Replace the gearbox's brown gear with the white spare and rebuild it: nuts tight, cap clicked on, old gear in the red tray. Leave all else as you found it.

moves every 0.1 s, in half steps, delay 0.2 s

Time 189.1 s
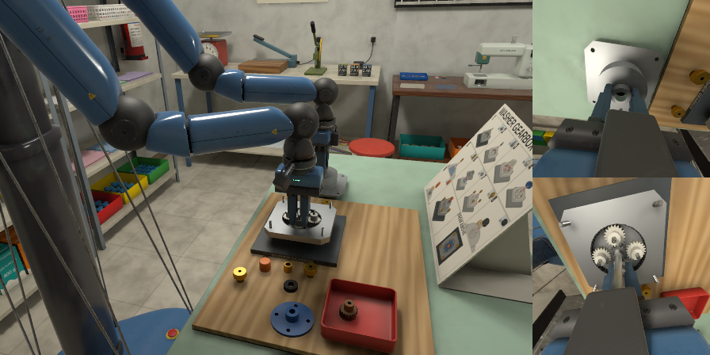C526 R515617424500600500596500471016e437551408 L537620497500600500466500406034e459547502

hold
hold
hold
R500486498
R500468498
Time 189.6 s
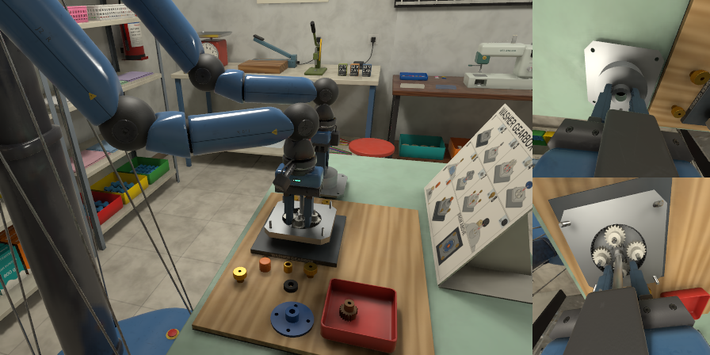C526 R515617425500600500596500471031e437551408 L537620497500600500466500406034e459547502

R498444500
R498424500
R498416500
R498422498500502500509
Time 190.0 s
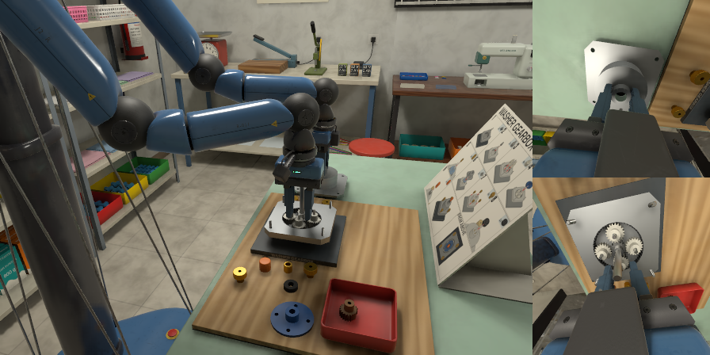C526 R515610424500600500596500471031e436551408 L537620497500600500466500406034e459547502

R497444484500508502500
R495468466500516502500
R493492444500524500500
R489510425500530500500
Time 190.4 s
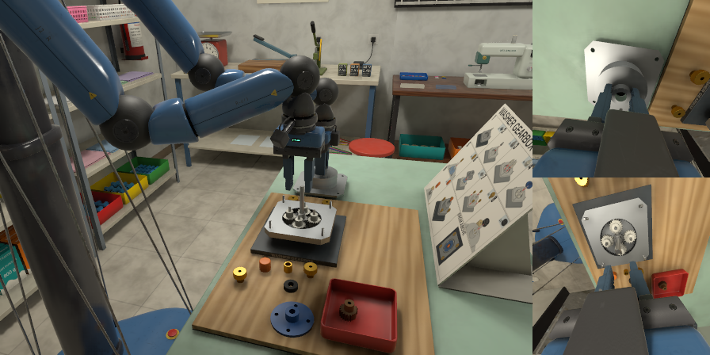C526 R515594423500600500595500468031e438551408 L537620497500600500466500406034e459547502

R488522411500532500500
R485532403500534500500
R485538401500534500500
R485544401500534500500
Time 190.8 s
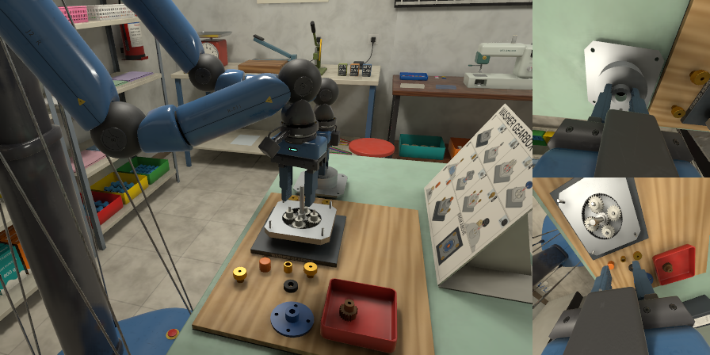C526 R513595407500600500586500449040e435553402 L537620497500600500466500406034e459547502

R487548401498534500500
R487550403498534500500
R488550415500534500500
R490548431500532500500
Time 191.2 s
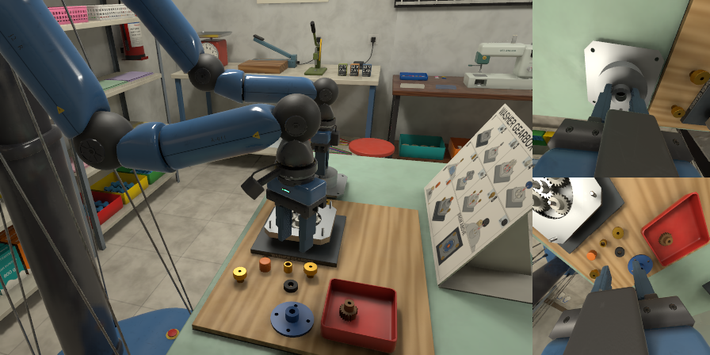C526 R510605385500600500569500428040e431554395 L537620497500600500466500406034e459547502

R492542455498526498500
R496536474498518498500
R497528488
R500518496500502500500
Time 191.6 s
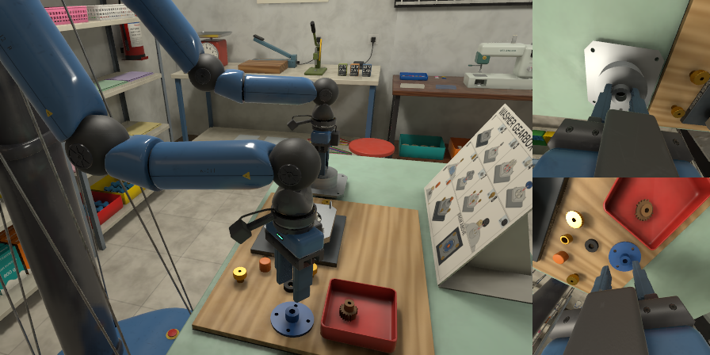C526 R508616370500600501550501414040e430554390 L537620497500600500466500406034e459547502

R500508500
hold
hold
R498506500
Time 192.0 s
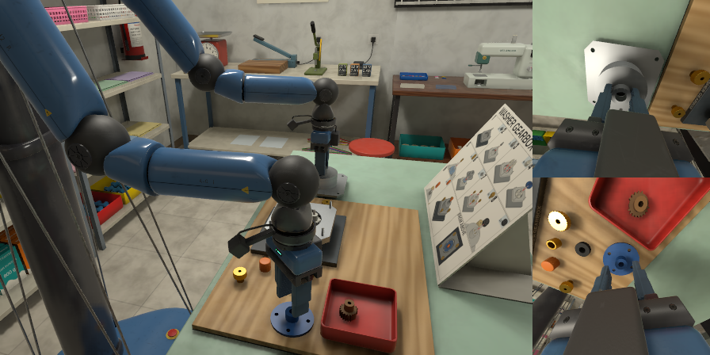C526 R508620368500600500547501412040e431554389 L537620497500600500466500406034e459547502

R498516500
R500530500
R500536500500500500460
R498526500
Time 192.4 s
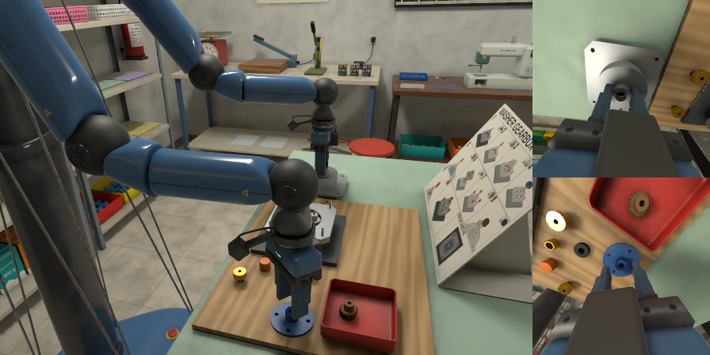C526 R508622368500600500547501412040e431554389 L537620497500600500466500406034e459547502

R498512500
R498504500
hold
hold
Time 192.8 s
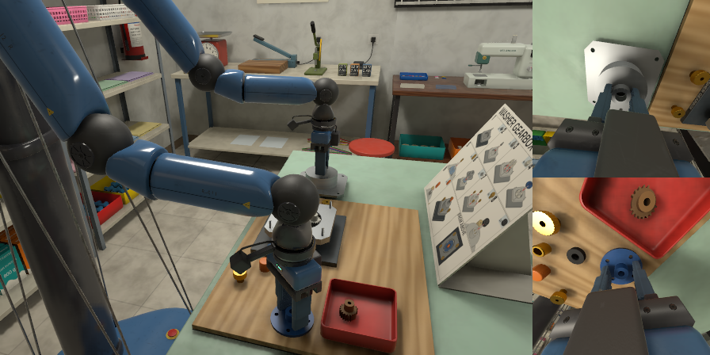C526 R508628368499600500547501412040e432553389 L537620497500600500466500406034e459547502

hold
hold
hold
R500486500
R500472500
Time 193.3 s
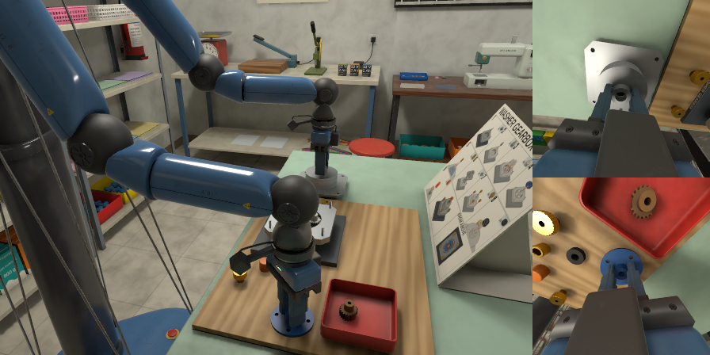C526 R508628368499600500547501412023e432553389 L537620497500600500466500406034e459547502

R498460500
R498454502
R502448518
R505444538
